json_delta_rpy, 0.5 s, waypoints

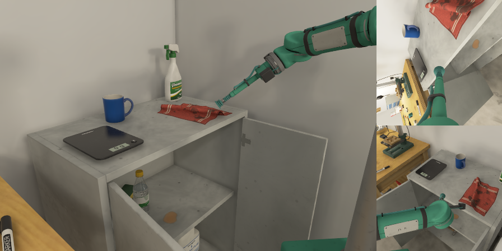R 459 340 525, 8 78 -62, 15 -62 -77, 40. Camera -422 500 790, 93 -7 -35, -7 -100 0

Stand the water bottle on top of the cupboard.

{"arm": {"position": {"x": -0.3, "y": -0.8, "z": -126.5}}}
